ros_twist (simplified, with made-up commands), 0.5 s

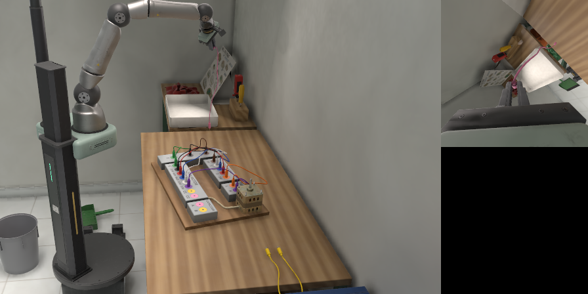R 560 -287 1315, 57 23 -79, -81 0 -59, 10. Base. Camera -1100 -1624 1805, 72 54 -43, 62 -78 5

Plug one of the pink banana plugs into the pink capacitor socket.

twist: {linear: {x: -0.005, y: 0.013, z: 0.171}, angular: {x: -0.42, y: -0.06, z: 0.22}}
gripper: {position: 0.000}
cmd_vel: {linear: {x: 0.000, y: 0.000}, angular: {z: 0.000}}
